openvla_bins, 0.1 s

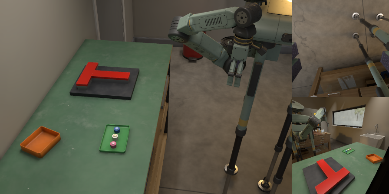R 343 -78 1160, 1 79 61, 38 -57 73, 120. Base. Camera 943, -1 -79 -61

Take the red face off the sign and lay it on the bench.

128 128 128 128 128 128 255 149 136 134
